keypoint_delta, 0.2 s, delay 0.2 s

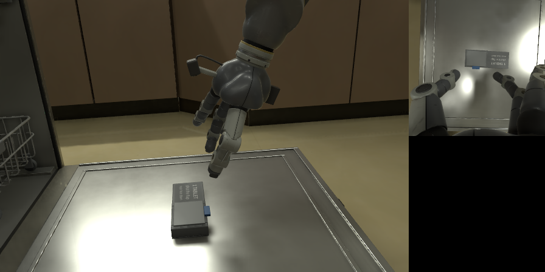R 4 272 591, -39 92 -2, -7 -1 100, 74, tips 0 -50 176, 30 122 160, 0 47 178, -30 122 160. Camera 424, -2 37 93, 100 5 0

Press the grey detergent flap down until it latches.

R507482501502499502502500493t500501500i500504496m500500500r500504496
